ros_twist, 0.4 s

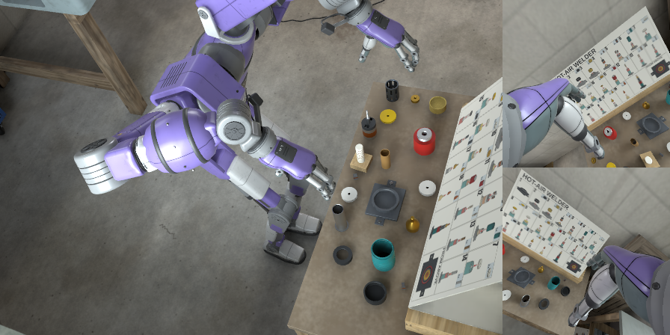R 373 -319 439, 0 0 -100, 100 0 0, 96, tips 15 -12 123, 21 106 124, 4 106 125, -13 107 122. L 443 38 419, 0 0 -100, -100 0 0, 96, tips 15 12 123, 21 -106 124, 4 -106 125, -13 -107 122. Base. Camera 766 -865 1527, -39 41 -82, 89 38 -23

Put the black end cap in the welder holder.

right_twist: {linear: {x: 0.000, y: 0.000, z: 0.000}, angular: {x: 0.00, y: 0.00, z: 0.00}}
right_gripper: {position: 0.096}
right_thumb: {thumb_x: 0.000, thumb_y: 0.000, thumb_z: 0.000}
right_index: {index_x: 0.000, index_y: 0.000, index_z: 0.000}
right_middle: {middle_x: 0.000, middle_y: 0.000, middle_z: 0.000}
right_ring: {ring_x: 0.000, ring_y: 0.000, ring_z: 0.000}
left_twist: {linear: {x: 0.000, y: 0.000, z: 0.000}, angular: {x: 0.00, y: 0.00, z: 0.00}}
left_gripper: {position: 0.096}
left_thumb: {thumb_x: 0.000, thumb_y: 0.000, thumb_z: 0.000}
left_index: {index_x: 0.000, index_y: 0.000, index_z: 0.000}
left_middle: {middle_x: 0.000, middle_y: 0.000, middle_z: 0.000}
left_ring: {ring_x: 0.000, ring_y: 0.000, ring_z: 0.000}
cmd_vel: {linear: {x: 0.052, y: -0.131}, angular: {z: 0.062}}
